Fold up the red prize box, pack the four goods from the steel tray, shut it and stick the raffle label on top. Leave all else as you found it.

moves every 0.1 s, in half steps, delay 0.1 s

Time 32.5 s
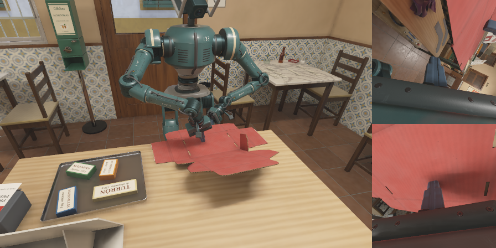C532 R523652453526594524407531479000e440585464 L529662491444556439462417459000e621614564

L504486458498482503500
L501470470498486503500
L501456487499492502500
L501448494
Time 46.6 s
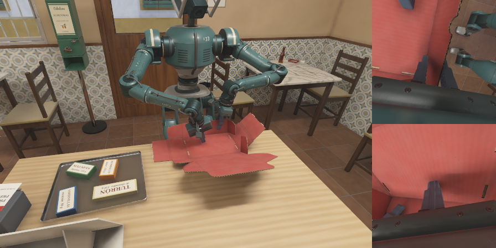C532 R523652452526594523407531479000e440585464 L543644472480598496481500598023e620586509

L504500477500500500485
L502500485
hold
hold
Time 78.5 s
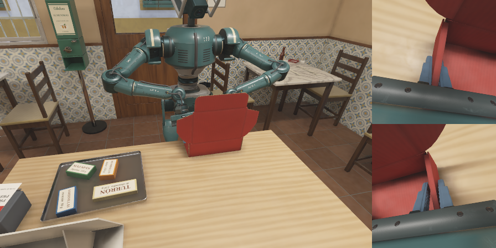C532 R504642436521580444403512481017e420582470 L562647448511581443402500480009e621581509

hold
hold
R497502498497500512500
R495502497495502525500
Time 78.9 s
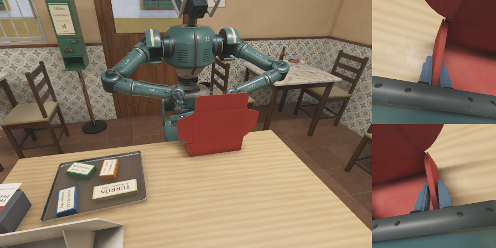C532 R504642436520580444403511481017e419582471 L562647448511581443402499480009e621581509

R493502496497502521500
hold
hold
R497500498502502497500e493494500
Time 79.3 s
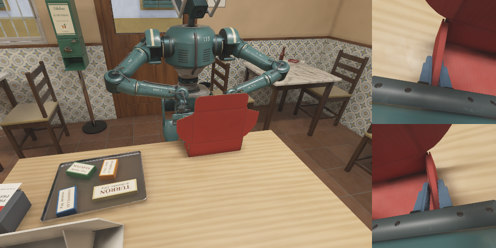C532 R504642436513581442402502480017e423582469 L561647448511581443402499480009e621581509

R498498499503502488500e483494506
R500496500503500483500
R503496499503500483500
R504496500
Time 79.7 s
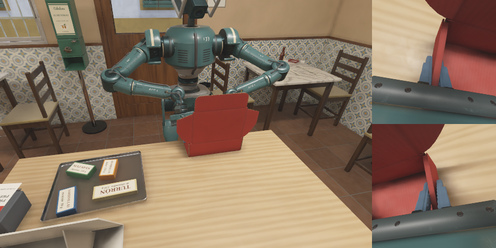C532 R503641436521580444403512480013e419581470 L562647448511581443402500480009e621581509

hold
hold
hold
R500498500501500503500
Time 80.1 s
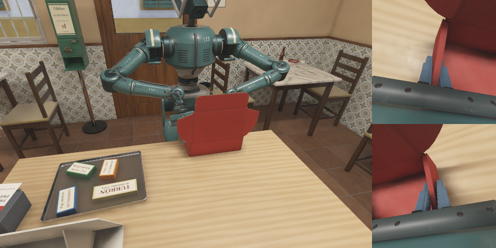C532 R504641436521580444403513481013e418582471 L562647448511581443402500480009e621581509

R498498499498500511500
R497500498498500515500
R494502499499502518500
R494502499499502513500
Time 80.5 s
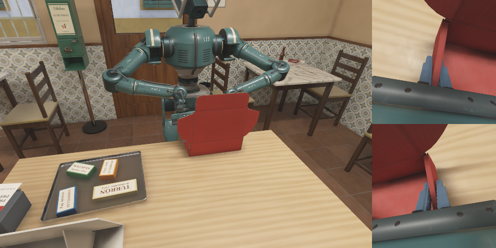C532 R504641436515581443402504480012e421581469 L562647448511581443402499480009e621581509

hold
hold
R497500498500500496500
R499498497501500487500
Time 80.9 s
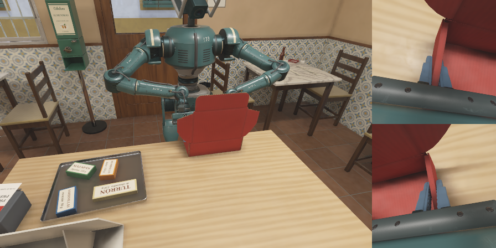C532 R504641436513581443402502480011e423581468 L562647448511581443402499480009e621581509

R503496499504500481500
R505494499503502479500
R504494500503502483500
hold
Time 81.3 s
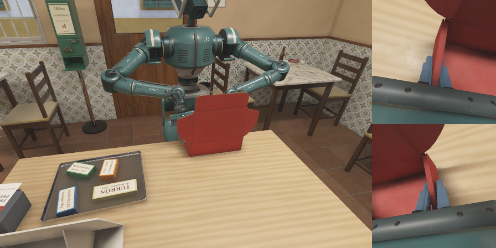C532 R504641435521580444403512481012e419582471 L562647448511581442402499480009e621581509

R502496501502500492500
R502498501501500494500
R500498500501500503500
R498498499498500511500e516490489
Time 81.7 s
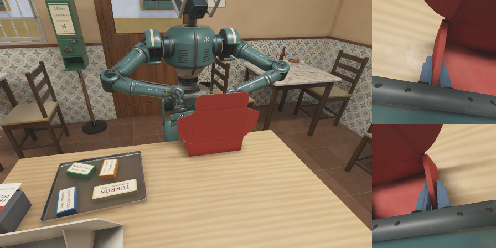C532 R504640435521580444403512481013e418582471 L562647448511581442402499480009e621581509

R497500498498500515500
R496500500498500515500
R496500500499500509500
hold
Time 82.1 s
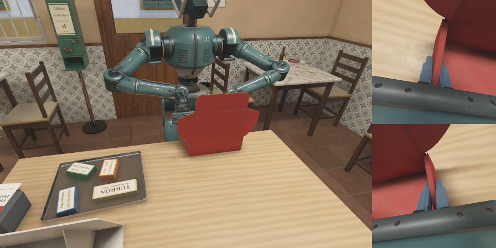C532 R503640435512581442402500480009e423580468 L562647448511581443402499480009e621581509

R497502498500502500500
hold
hold
R498508499500502500505
R498518499
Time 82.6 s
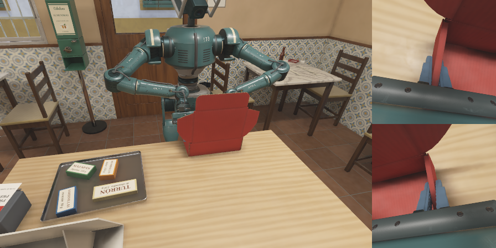C532 R503640435512581442402500480009e423580468 L562647448511581443402499480009e621581509

R498524499
R498526499
R500532500501502503505
R499540502
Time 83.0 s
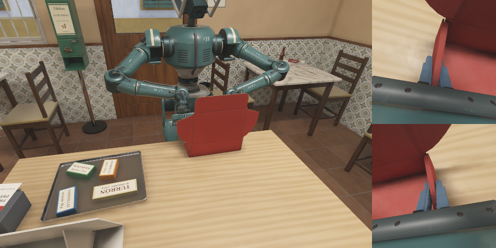C532 R503642435512580441402500480010e423582469 L562647448512582444402500480009e621581509

R499542502
R499548502
R499544502
R499540502
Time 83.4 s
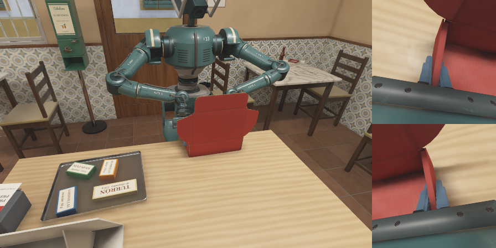C532 R504646435512580441402500480010e424584469 L562647448512582444402500480009e621581509

R499534502
R499530502502502501505
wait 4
R500532500
R500536500
